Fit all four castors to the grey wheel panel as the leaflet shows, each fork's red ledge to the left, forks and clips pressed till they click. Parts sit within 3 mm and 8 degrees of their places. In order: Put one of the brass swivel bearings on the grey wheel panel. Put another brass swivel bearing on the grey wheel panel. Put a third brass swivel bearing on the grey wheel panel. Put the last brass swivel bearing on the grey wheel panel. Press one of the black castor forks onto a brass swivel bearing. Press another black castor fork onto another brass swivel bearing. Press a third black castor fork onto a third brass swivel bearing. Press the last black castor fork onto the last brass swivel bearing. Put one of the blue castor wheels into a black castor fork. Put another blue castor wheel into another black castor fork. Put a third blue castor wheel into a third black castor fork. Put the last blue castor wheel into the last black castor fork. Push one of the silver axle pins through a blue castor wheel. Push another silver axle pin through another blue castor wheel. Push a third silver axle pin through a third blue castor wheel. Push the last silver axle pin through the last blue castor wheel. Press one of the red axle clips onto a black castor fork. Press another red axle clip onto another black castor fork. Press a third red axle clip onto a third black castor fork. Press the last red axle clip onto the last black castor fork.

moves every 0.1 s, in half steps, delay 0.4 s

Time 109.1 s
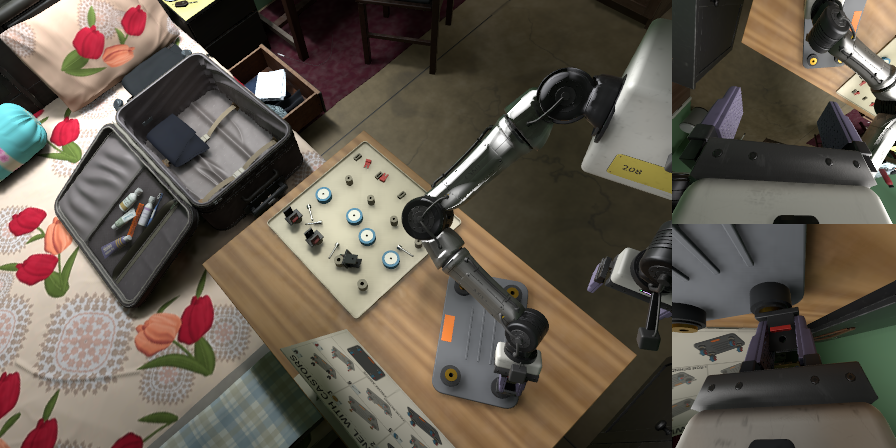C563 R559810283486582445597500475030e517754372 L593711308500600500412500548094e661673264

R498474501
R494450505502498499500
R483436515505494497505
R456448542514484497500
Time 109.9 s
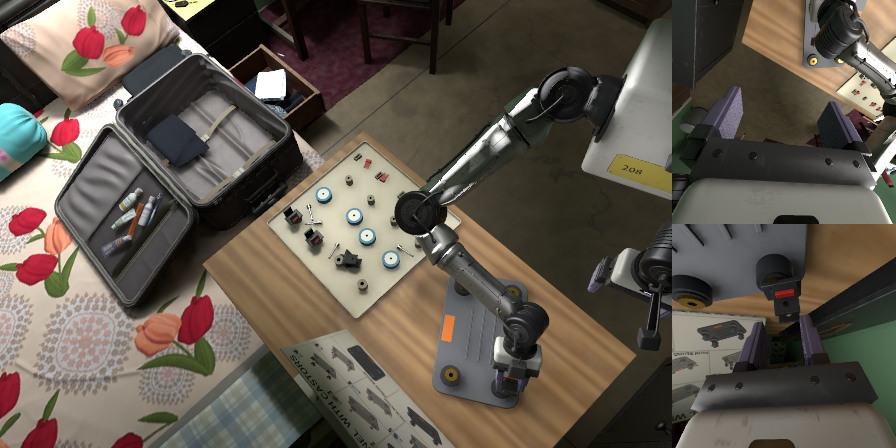C563 R554798287490585449598500481044e510747376 L593711308500600500412500548094e661673264

R415502593537458502500
R412502592539456507500
R410502593541454510500
R410502593540452513500
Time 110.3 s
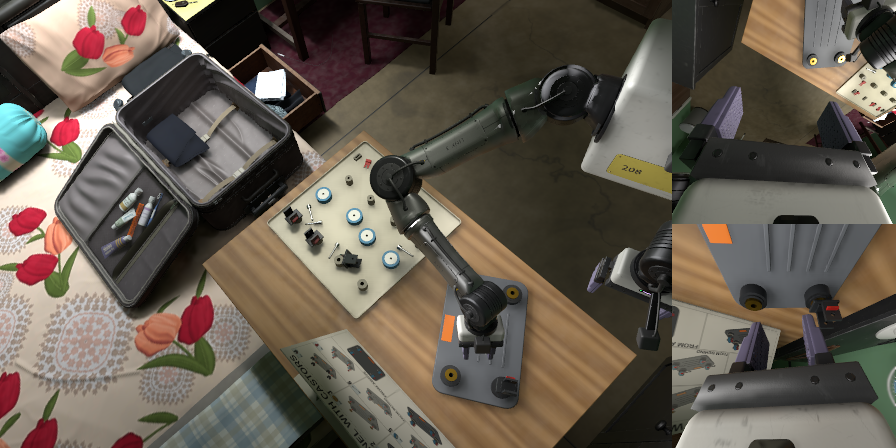C563 R536795306502595468600500506044e498732391 L593711308500600500412500548094e661673264

R408502592540452518500
R408502592539452520500
R405500591537452524500e495474530
R403500592534452527500e496474536
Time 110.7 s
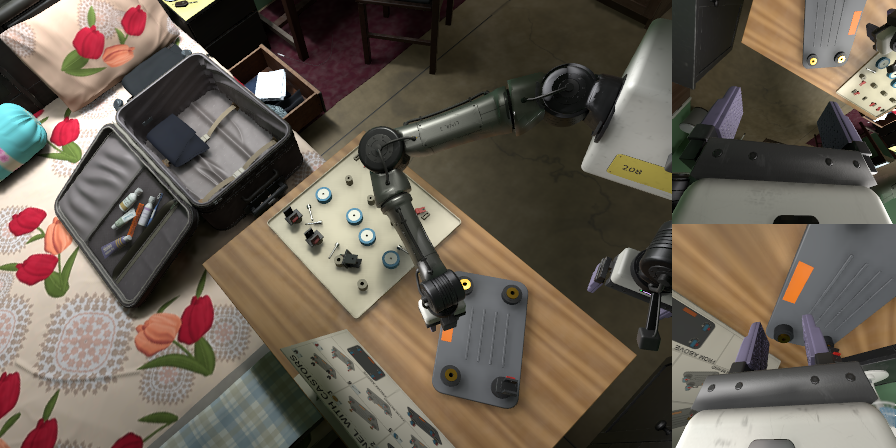C563 R517795326500600497592501539044e495723402 L593711308500600500412500548094e661673264

R402502590532454531500
R403508587527456531500
R404512585523458531500
R408524583520462530500
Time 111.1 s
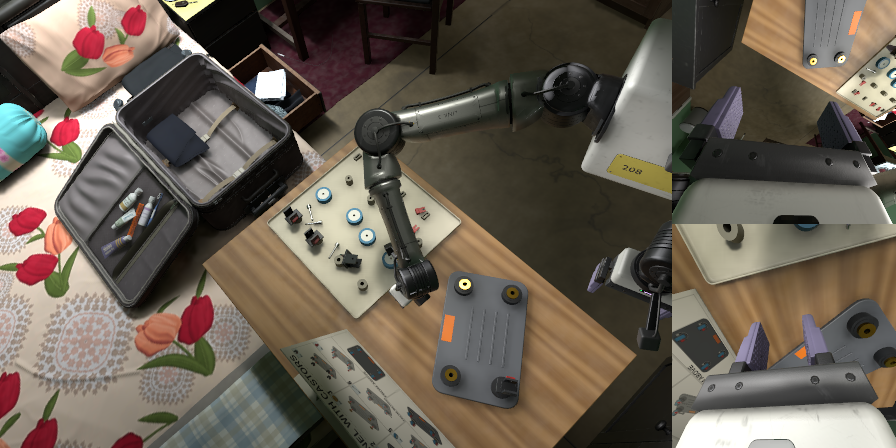C563 R497795345480596520572501569044e493717410 L593711308500600500412500548094e661673264

R414540578516466528500
R433554559512472523500
R455560539507478519500
R476552519504484512500
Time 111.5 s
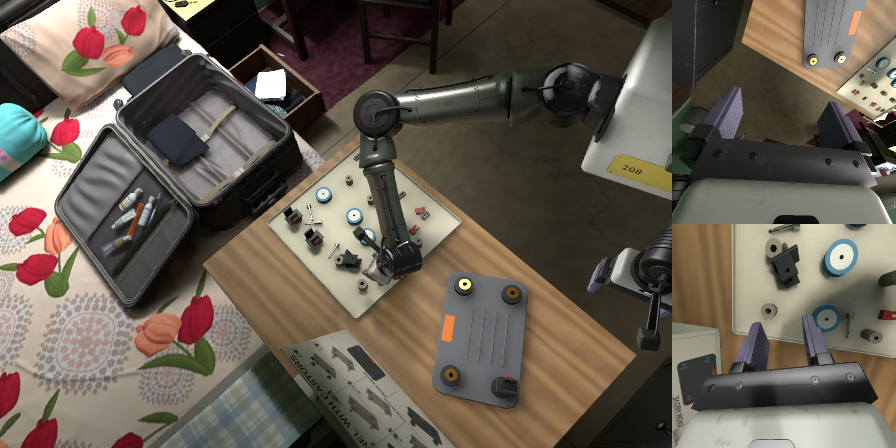C563 R476798363453584525547500588044e494715420 L593711308500600500412500548094e661673264

R490536507501492506500
R497518504500496504500e499504489
R498506501501498502500
hold
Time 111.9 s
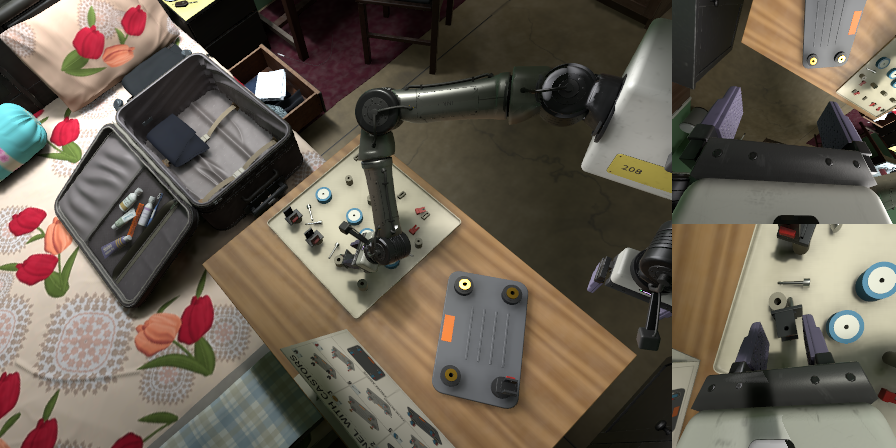C563 R466808372439576521533500594044e495717423 L593711308500600500412500548094e661673264

R500500500
hold
hold
hold
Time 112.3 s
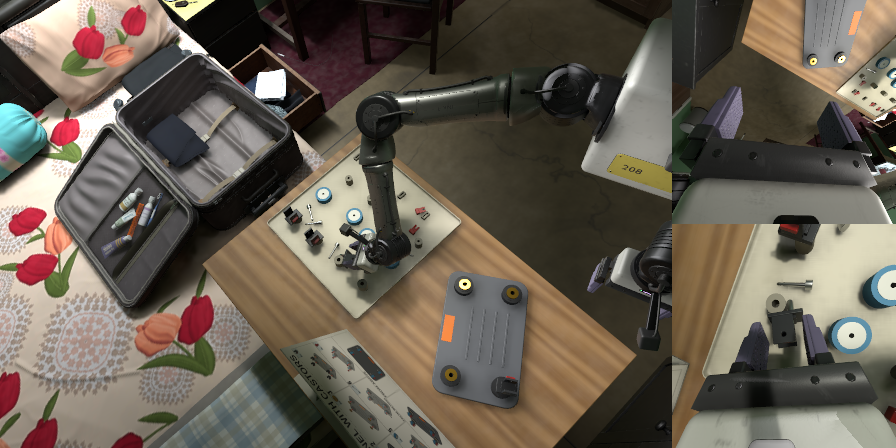C563 R465812373437575520530500595044e495719421 L593711308500600500412500548094e661673264

R500504500
R500508500498500501500
R502516499
R502524499497498499500
R502528499497498499500
R502526499
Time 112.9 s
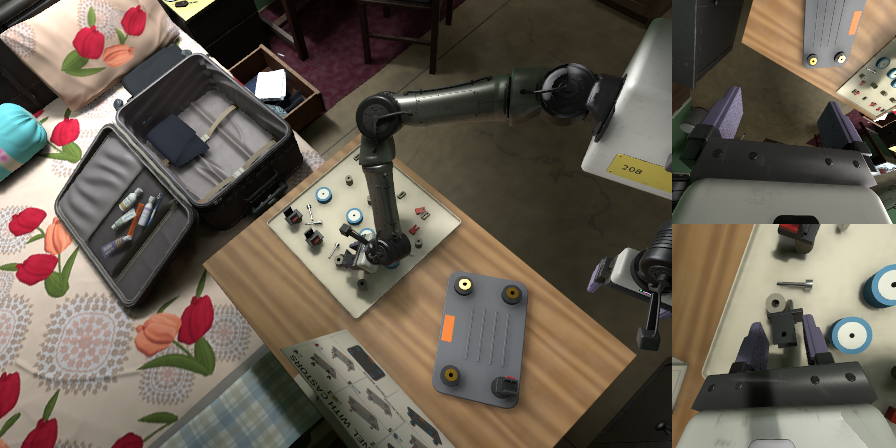C563 R465812373437575520530500595044e495719421 L593711308500600500412500548094e661673264

R502518499498500501500
R500512500
hold
hold
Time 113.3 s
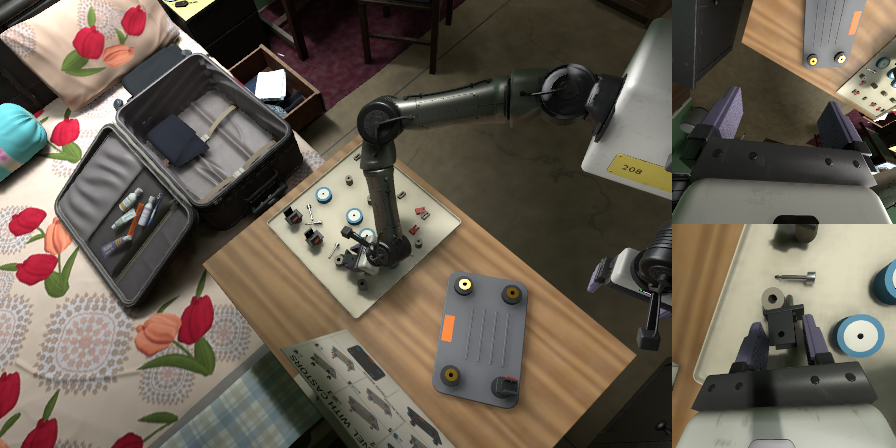C563 R465818372436575518530502595044e495722419 L593711308500600500412500548094e661673264

R500500500500500500460
R500500500500500500460
R500500500500500500460
R500500500500500500462
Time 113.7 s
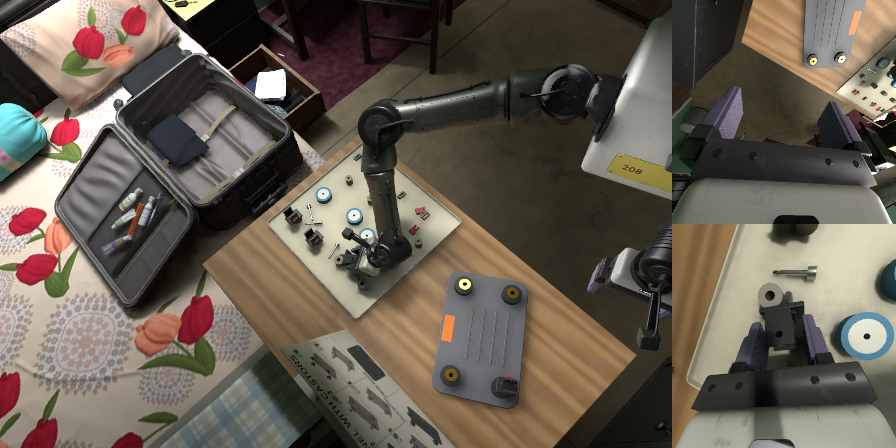C563 R466819372436575518530503595044e495723418 L593711308500600500412500548094e661673264

hold
hold
hold
hold
R500486500
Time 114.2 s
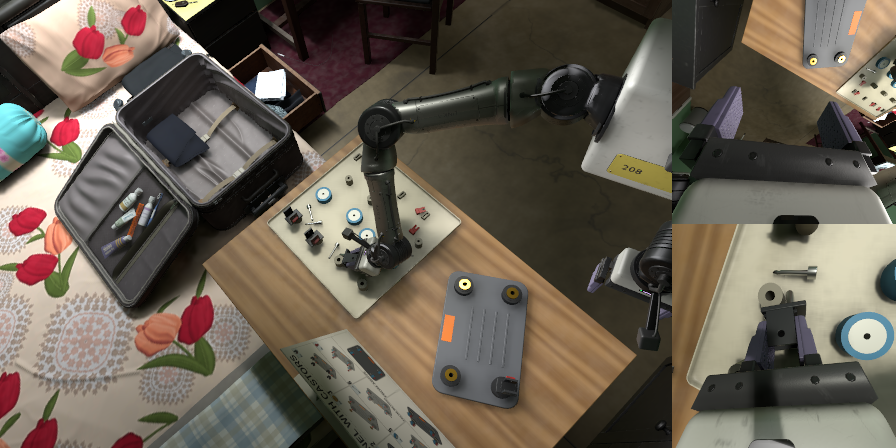C563 R465819372436575518530503595028e495723418 L593711308500600500412500548094e661673264

R502470499499498498500
R505448497499492494500
R517430494498484487500
R547422483495474482500
R578428472495466473500
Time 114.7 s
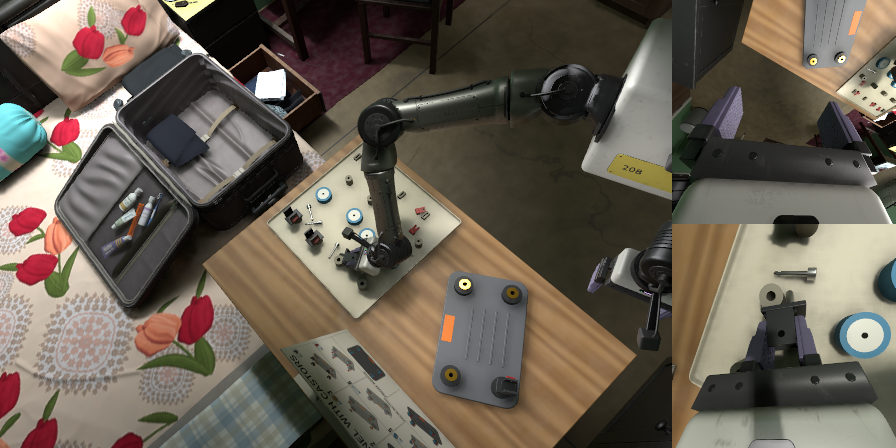C563 R466817372436575517529503596028e495723419 L593711308500600500412500548094e661673264

R601448464497458468500
R612466461500452464500
R618482462502450461500
R616492463507450461500
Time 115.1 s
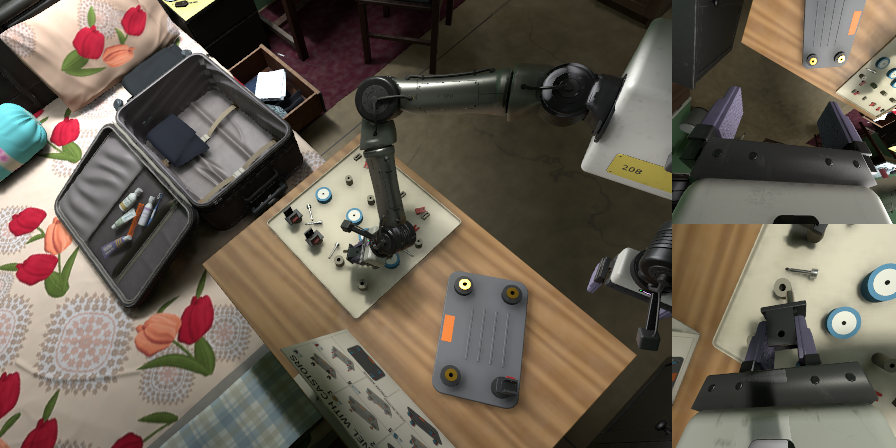C563 R473803370443582507515502599028e495714428 L593711308500600500412500548094e661673264

R613498467511448461500e492502471
R612502468514448461500e488504454
R610502469518448464500
R611502471522448464500
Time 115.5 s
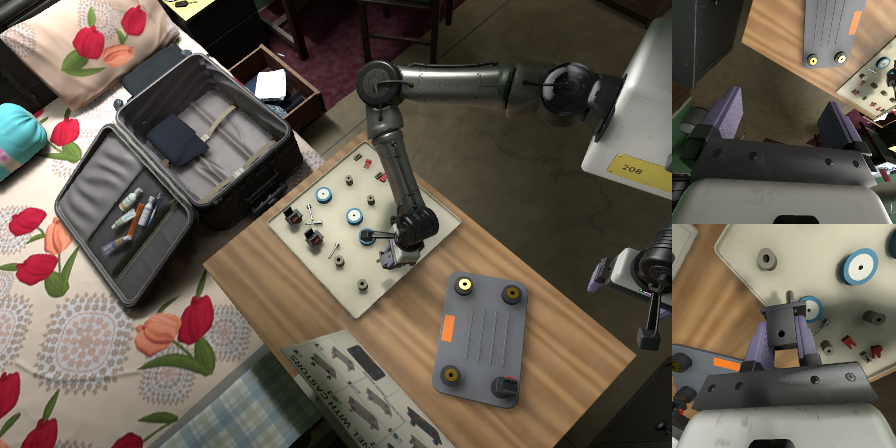C563 R497796362468594492481502598028e496710434 L593711308500600500412500548094e661673264

R612500472526448467500
R610500473528448470500
R612502472529448474500
R616502472531448477500
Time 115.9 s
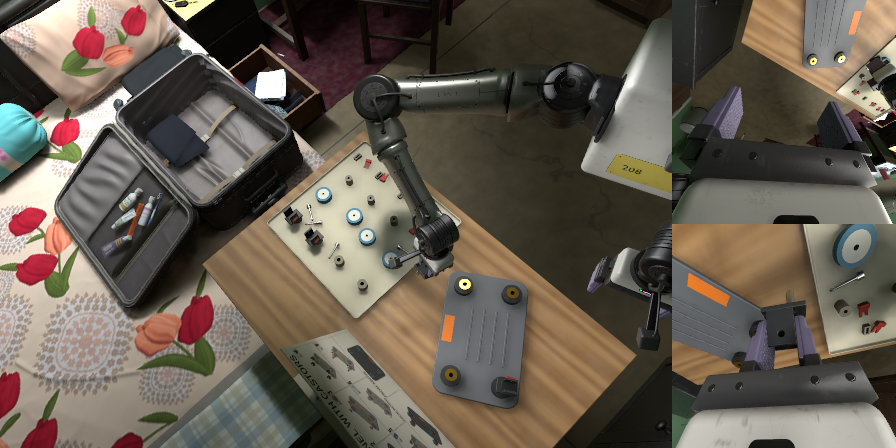C563 R524796355500600499441501581028e494712422 L593711309500600500412500548094e661673264

R618502471531452482500e527534350
R613502471531458486500
R599506474524466490500
R583510478519474493500
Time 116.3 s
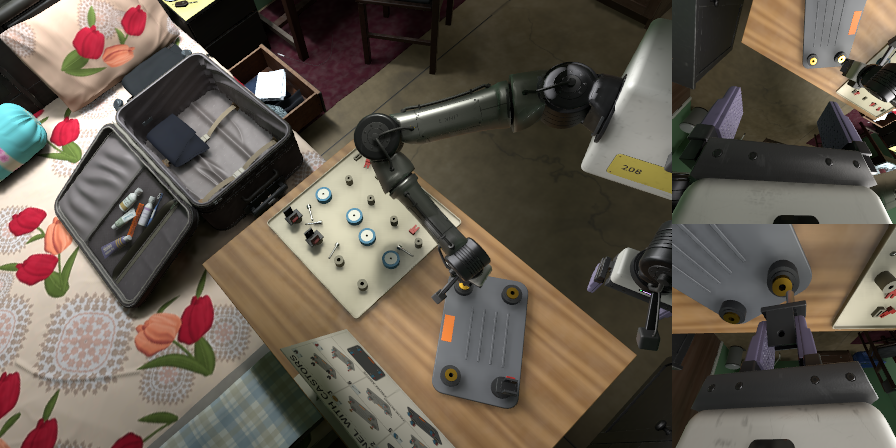C563 R548796350515596524415500552028e494719397 L593711308500600500412500548094e661673264

R554516486512486496500
R526518494504494498500
R508512498502498499500
hold
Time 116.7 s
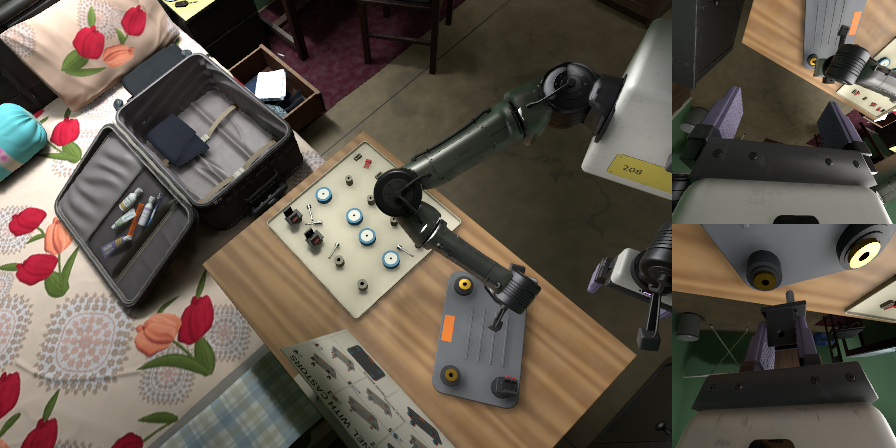C563 R570797344513588546404500528028e504726369 L593711308500600500412500548094e661673264

R500500500
hold
hold
hold
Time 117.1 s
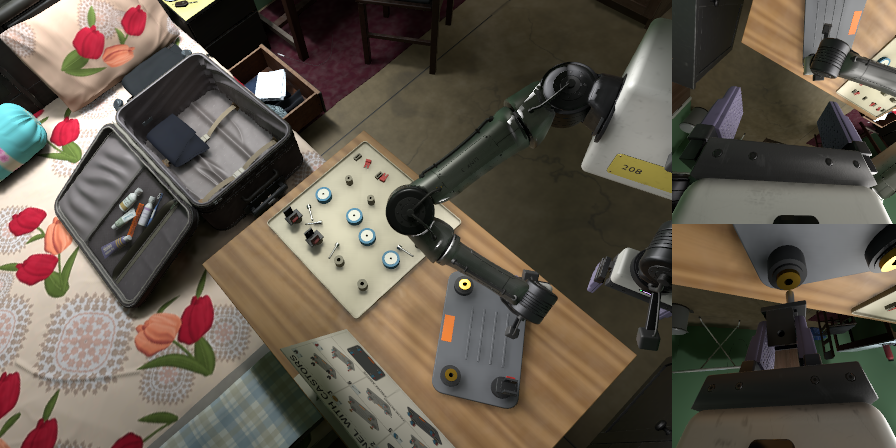C563 R574800343512587549403500525028e506729365 L593711309500600500412500548094e661673264

hold
hold
hold
R500502500
R500508500498500501500
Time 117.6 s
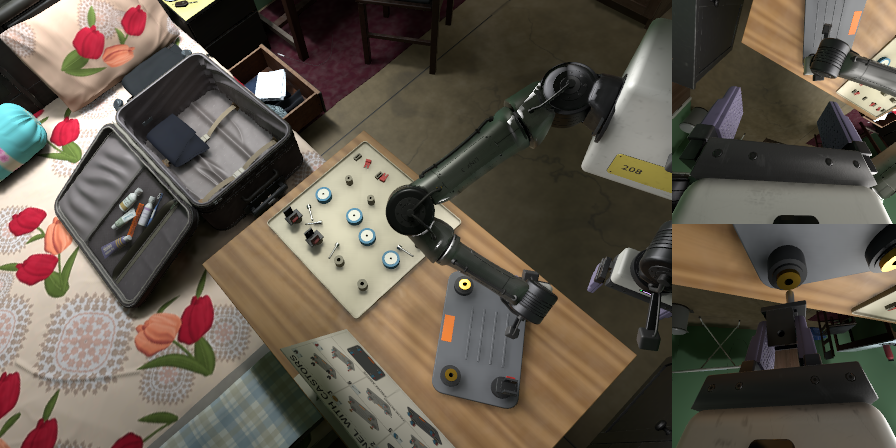C563 R574800343512587548403500525028e506729365 L593711308500600500412500548094e661673264

R500512500
R500512500497498499500
R500510500
R500510500
R500512500
R500512500
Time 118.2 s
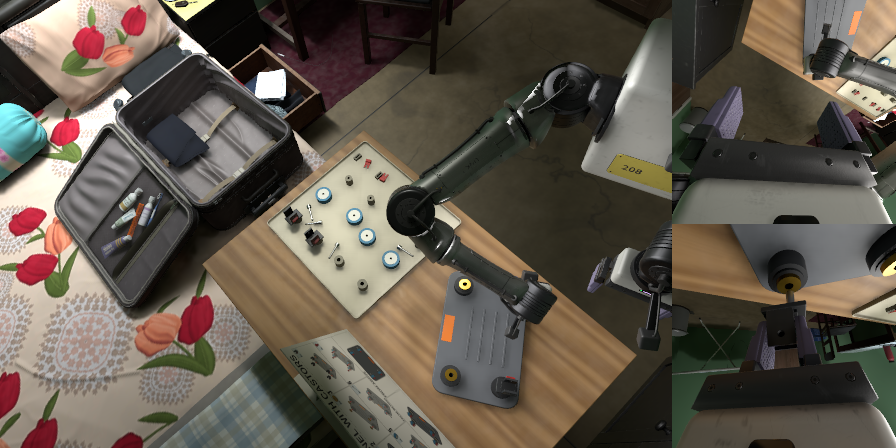C563 R574802343512587547403500524028e507730365 L593711308500600500412500548094e661673264

R500510500
R500510500
R502512499
R502512499
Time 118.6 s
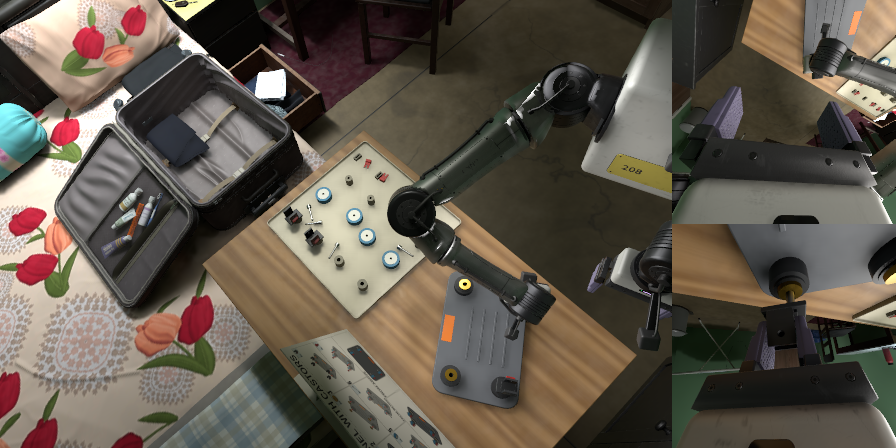C563 R574804343512587547403500524028e507731366 L593711308500600500412500548094e661673264

R501512497
R499510498
R499510498
R499508498
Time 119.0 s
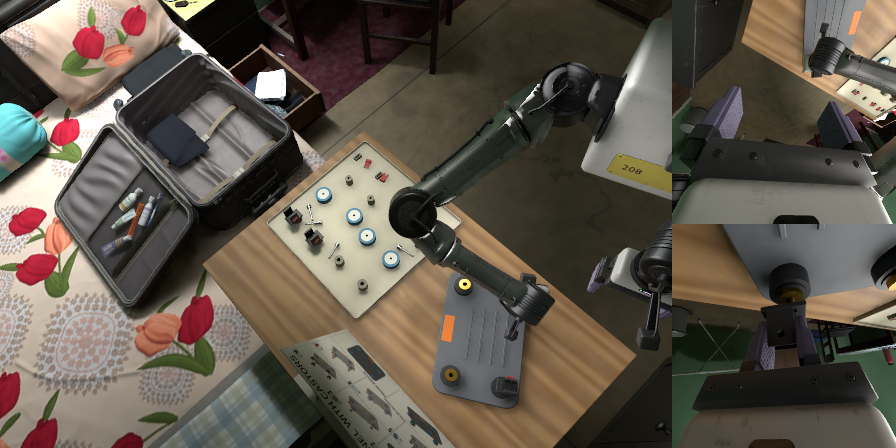C563 R574807343512587547403500524028e508733365 L593711309500600500412500548094e661673264

hold
hold
R501508497
R501514497
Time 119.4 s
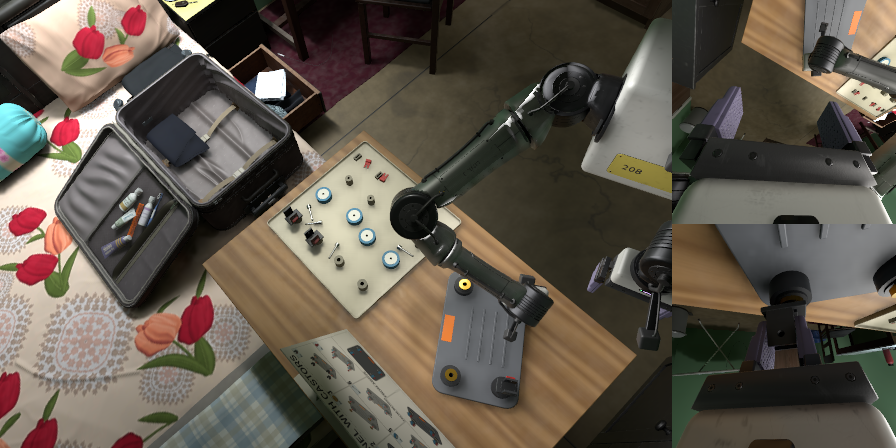C563 R574809343512587547403500524028e508734365 L593711309500600500412500548094e661673264

R502516499e503502496
R502518499
hold
R502518499
hold
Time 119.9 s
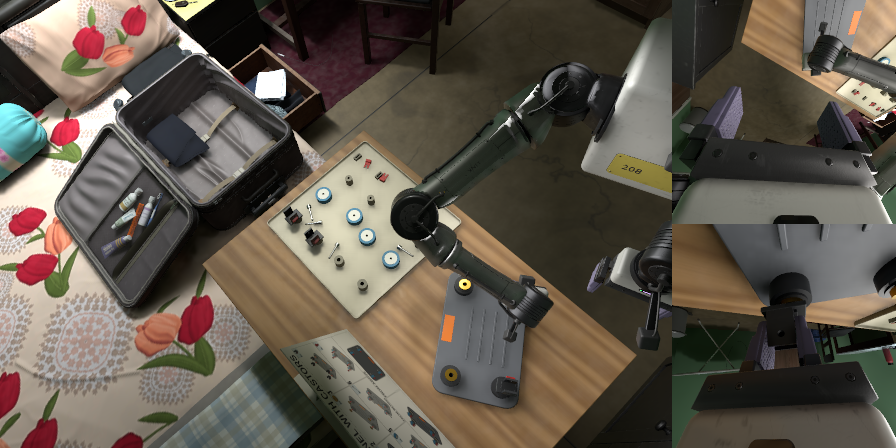C563 R574809343512587548403500524028e509734365 L593711309500600500412500548094e661673264

hold
R502510499
R502502499
R502500499
R502498499
hold
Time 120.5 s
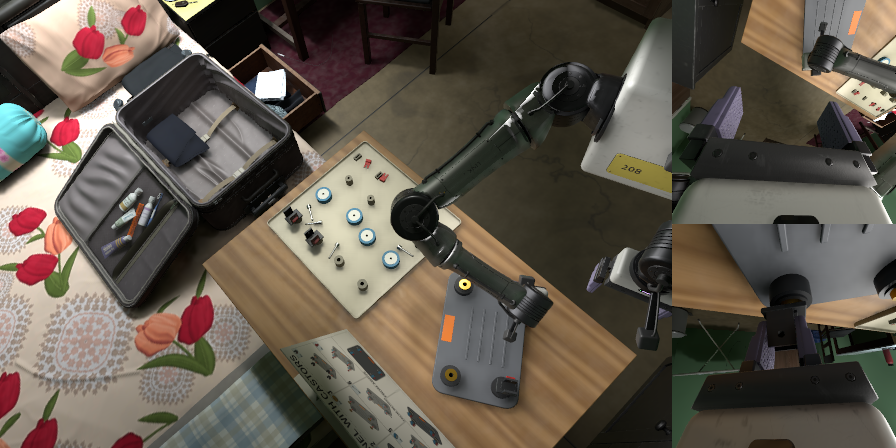C563 R574809343512587548403500524028e509734364 L593711309500600500412500548094e661673264

hold
hold
hold
R500500500498500501511
hold
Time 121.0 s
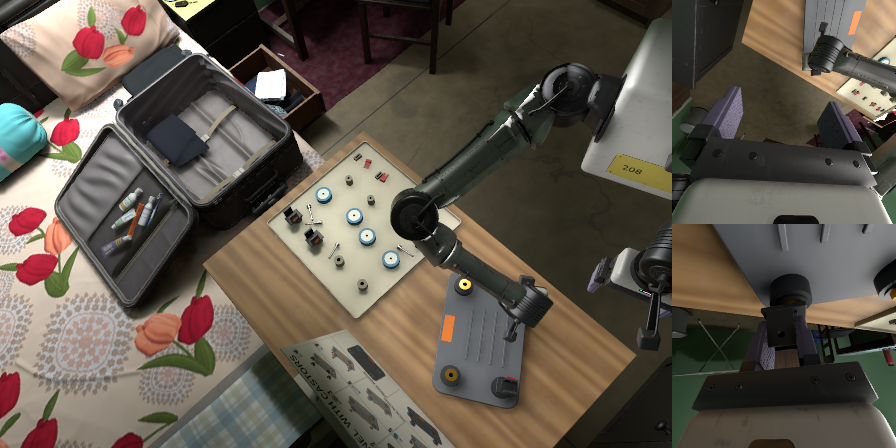C563 R574809343512587547403500524028e509734365 L593711308500600500412500548094e661673264

hold
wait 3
R500498500
R500488500
R497474499500502500500
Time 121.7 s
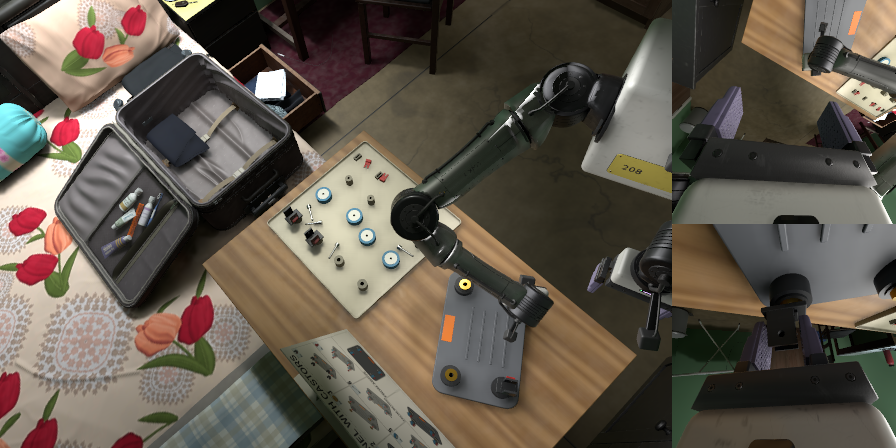C563 R574809343512587547403500524039e509734365 L593711308500600500412500548094e661673264

R487454505500506500500
R468442512498510501505
R434454525496520502500
R405472533495532503500
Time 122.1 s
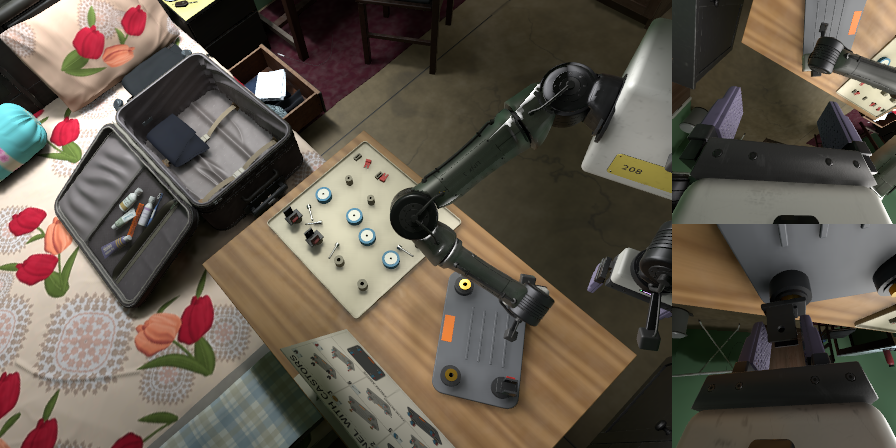C563 R574807343512588547403500524039e508733365 L593711308500600500412500548094e661673264

R390486540493540504500
R388494541491544505500e464456633
R389498538489548505500
R388500537490552507500
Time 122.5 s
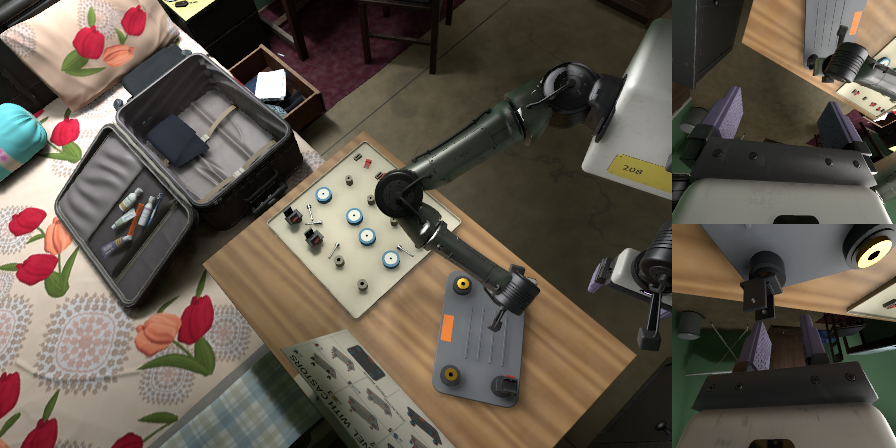C563 R561797348518589542408500539039e498724381 L593711308500600500412500548094e661673264

R387500537492556511500
R388502539492558511500
R387502537493560513500
R385502538494562514500
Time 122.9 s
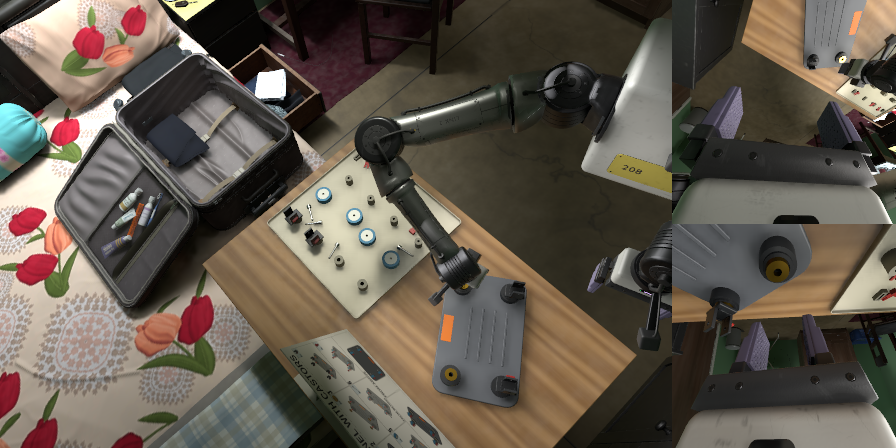C563 R539796355526592529424501565044e493717402 L593711308500600500412500548094e661673264

R384500537494562514500
R383500539497562515500
R383502539499562516500
R383502539501560515500
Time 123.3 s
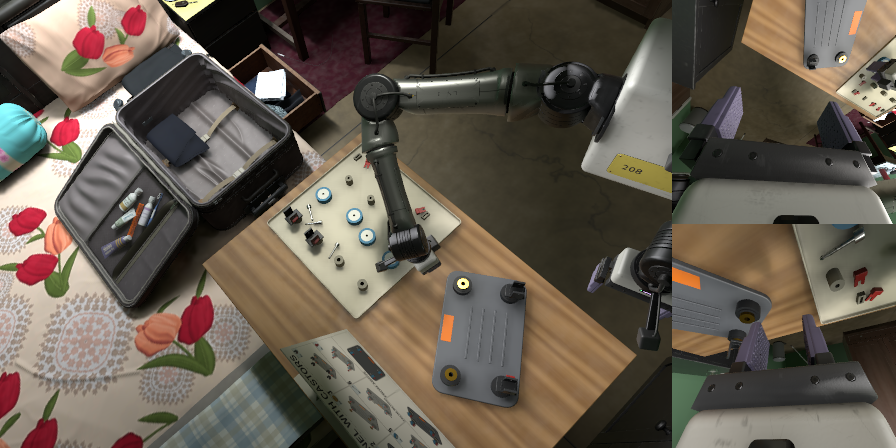C563 R514796363527596512460500592044e494711426 L593711309500600500412500548094e661673264

R383500539502558513500
R383500539503556514500
R384504541505554513500
R385508543505552511500
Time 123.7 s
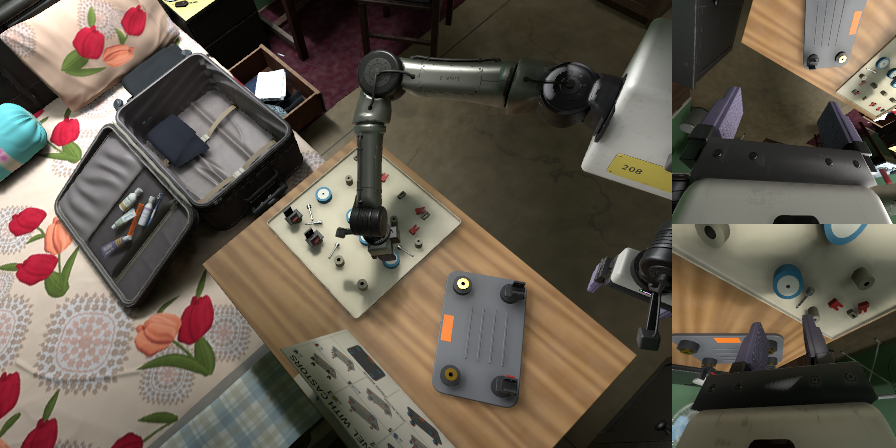C563 R489796371518598499506500600044e497707438 L593711308500600500412500548094e661673264

R386512540505546511500e486508469
R390518540507542510500
R405526533506534508500
R426536526505524504500
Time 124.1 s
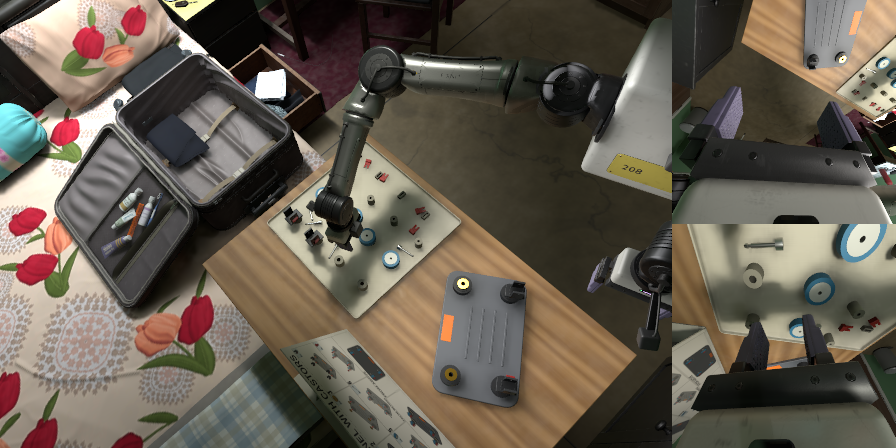C563 R463797380508600496547500588044e498706440 L593711308500600500412500548094e661673264

R455536514502514504500
R480530506502508504500
R494518501
R499506498
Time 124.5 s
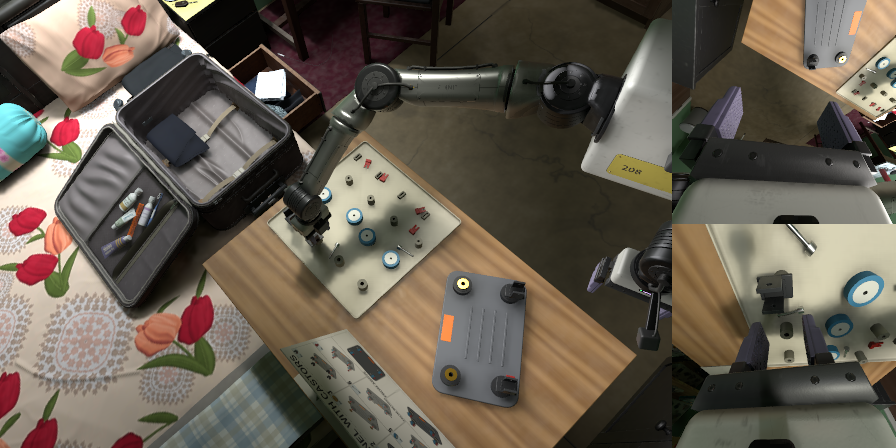C563 R441801389501600498570500571044e496710432 L593711308500600500412500548094e661673264

R501500497500500500500
hold
hold
R500506500
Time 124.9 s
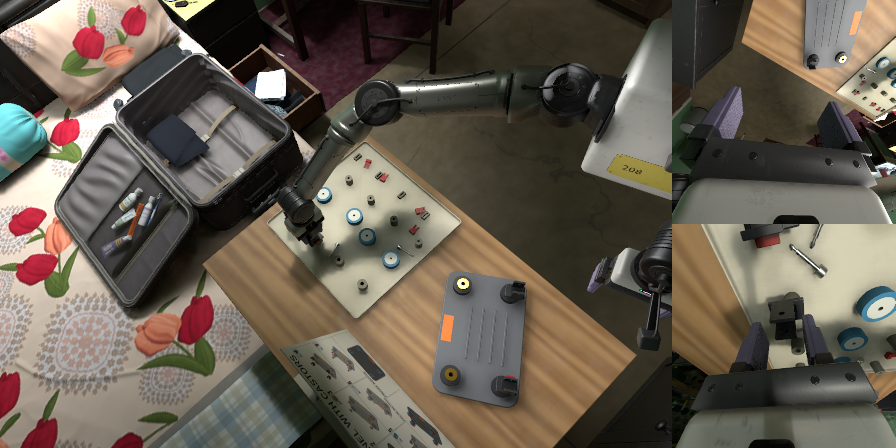C563 R436806390500600499574501567044e495714426 L593711308500600500412500548094e661673264

R500510500
R499518498502502499500
R499524498502504499500
R500528500
R500528500
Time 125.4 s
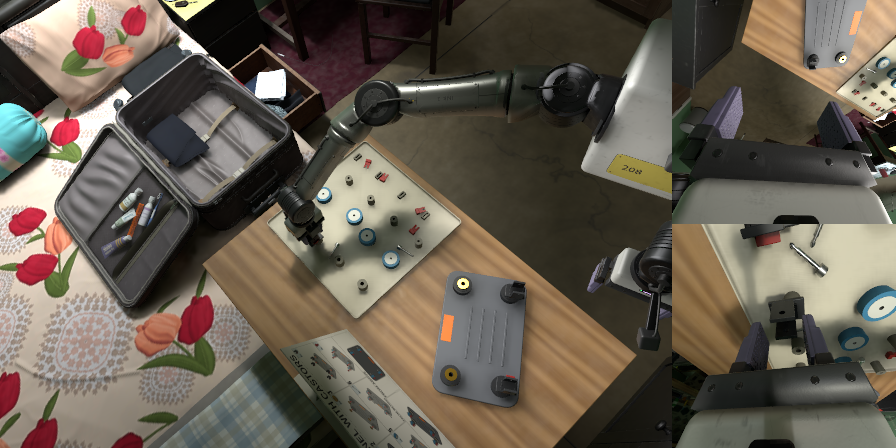C563 R436807390500600499574501567044e495714425 L593711308500600500412500548094e661673264

R500520500
R500512500
R500506500
hold
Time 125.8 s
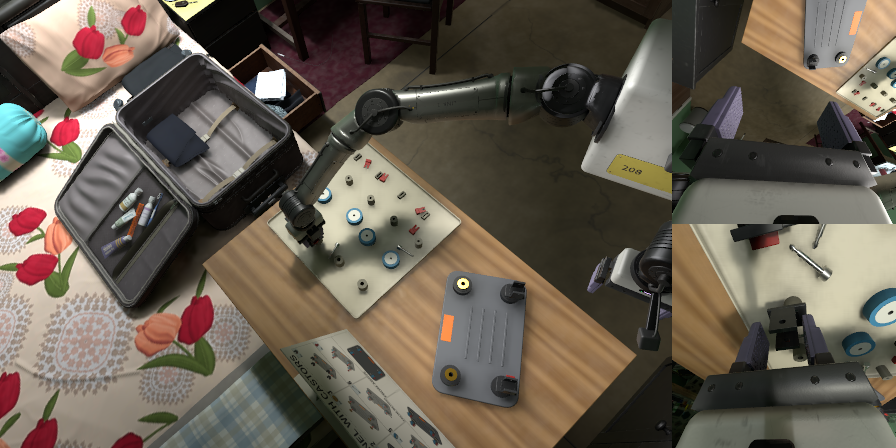C563 R436812390500600500576500566044e495719421 L593711308500600500412500548094e661673264

R500500500
R500500500500500500460
R498500501500500500460
R500500500500500500460
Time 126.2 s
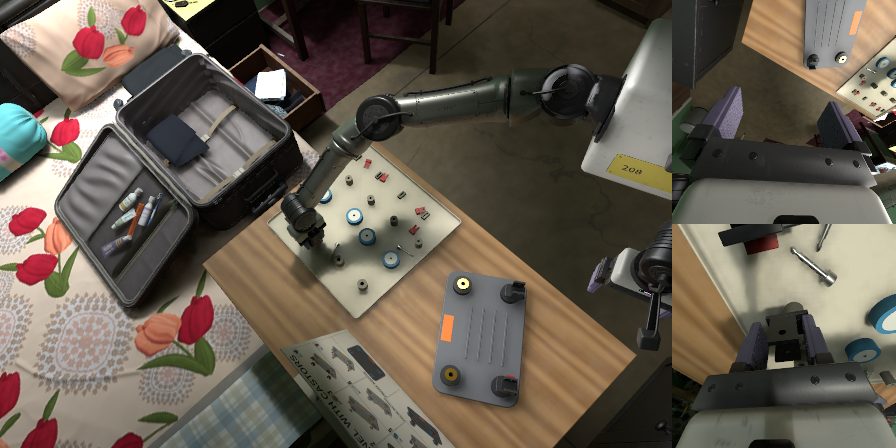C563 R436815390500600500575500566044e495720420 L593711308500600500412500548094e661673264

R500500500500500500460
hold
hold
hold
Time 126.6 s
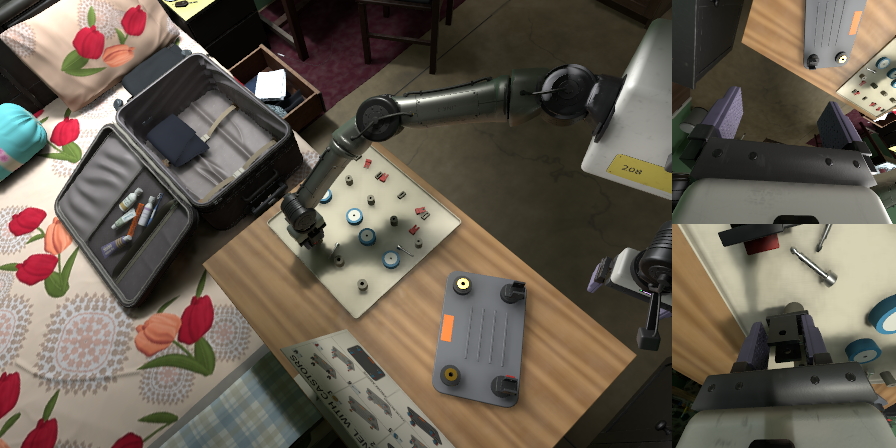C563 R436815390500600500575500566037e495720420 L593711308500600500412500548094e661673264

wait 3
R500486500
R501470497
R507448492500496500500
R520434478500488500500
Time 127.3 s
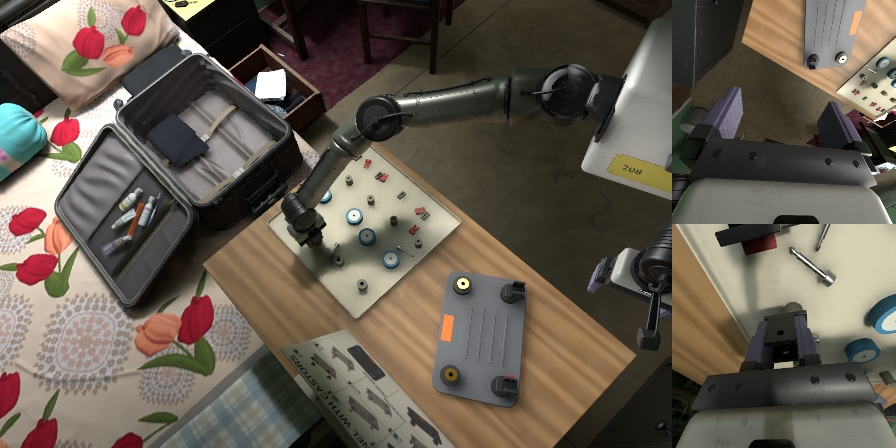C563 R436815390500600500575500566028e495720420 L593711308500600500412500548094e661673264

R545440448498474501500
R569458424500462500500
R583478411499454498500e495482496
R585488407499448498500
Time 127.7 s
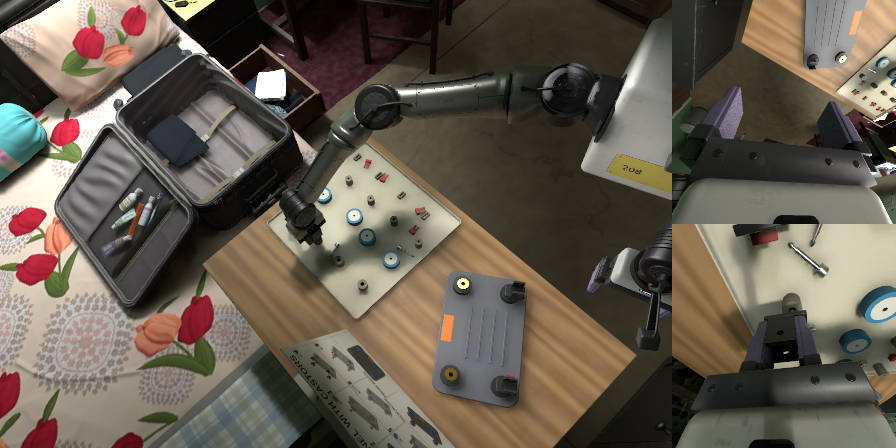C563 R438806389500600500574500567028e495716424 L593711309500600500412500548094e661673264

R585492407499442498500
R584498410502440499500
R583500408500436500500
R583500408499434498500
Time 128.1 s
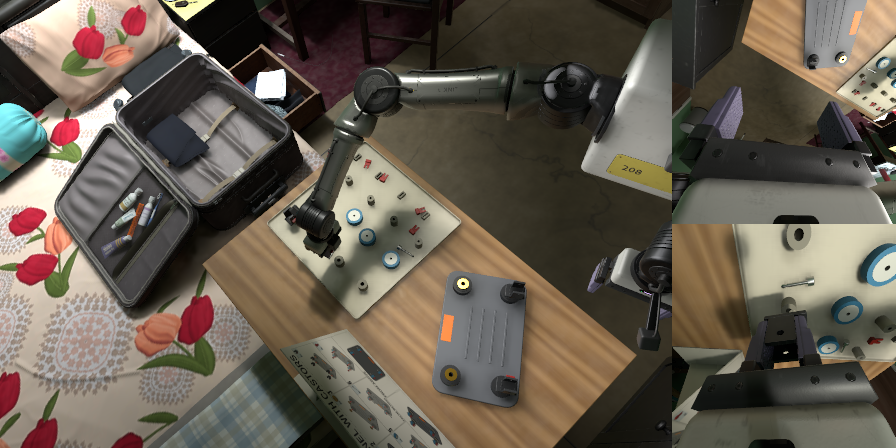C563 R453799372499600499551501586028e495709429 L593711308500600500412500548094e661673264

R583500411499434498500
R582500414500434500500e495506433
R582500414500434500500e497504423
R581498412500434500500
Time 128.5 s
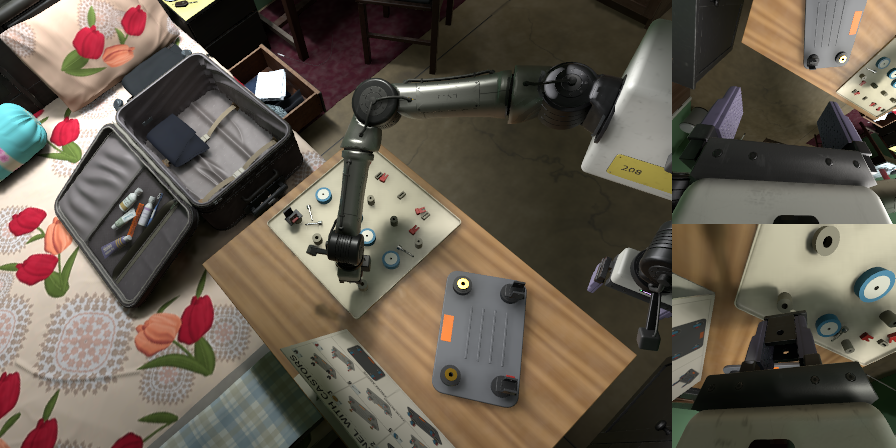C563 R471798353500600500506500600028e493710421 L593711308500600500412500548094e661673264

R581500412500434500500
R583500408499436498500
R585500407499438498500
R583500408500442500500e521508404
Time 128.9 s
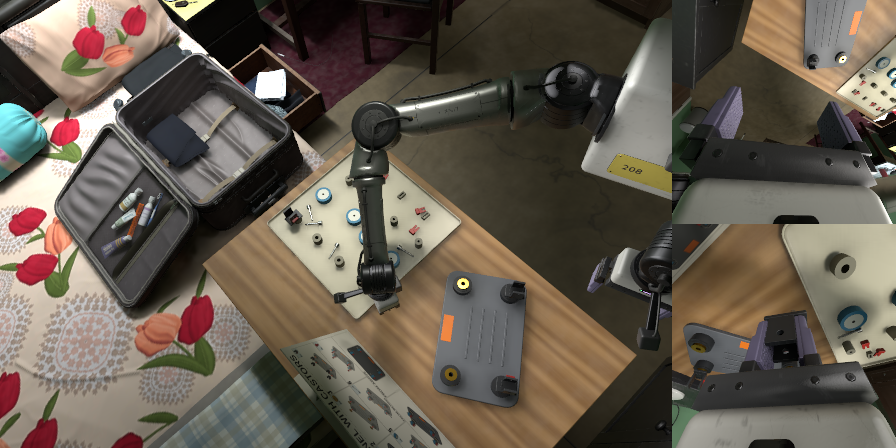C563 R491798331500600500452500588028e492712403 L593711308500600500412500548094e661673264

R584502410500446500500e528506396
R583504411500452500500
R575508422500462500500
R561512435500472500500
